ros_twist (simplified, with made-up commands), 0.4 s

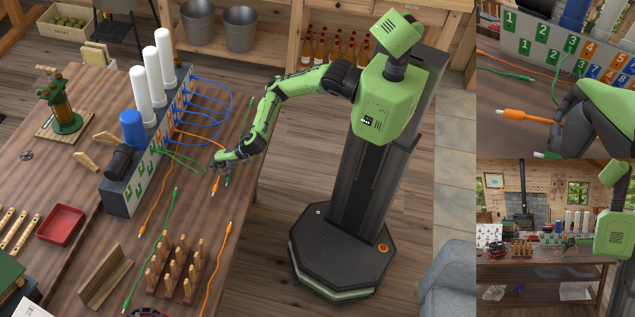R 389 -457 848, 29 -4 -96, 22 -97 11, 0, tips 18 35 106, 19 51 108, 6 45 63, -10 42 56. Base. Camera 1309 283 2345, -53 -37 -76, -58 82 0

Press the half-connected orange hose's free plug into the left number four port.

twist: {linear: {x: 0.075, y: -0.026, z: -0.083}, angular: {x: 0.12, y: -0.08, z: 0.03}}
gripper: {position: 0.000}
thumb: {thumb_x: 0.001, thumb_y: 0.012, thumb_z: -0.006}
index: {index_x: 0.004, index_y: -0.011, index_z: -0.009}
middle: {middle_x: 0.000, middle_y: 0.000, middle_z: 0.000}
ring: {ring_x: 0.000, ring_y: 0.000, ring_z: 0.000}
cmd_vel: {linear: {x: 0.000, y: 0.000}, angular: {z: 0.000}}
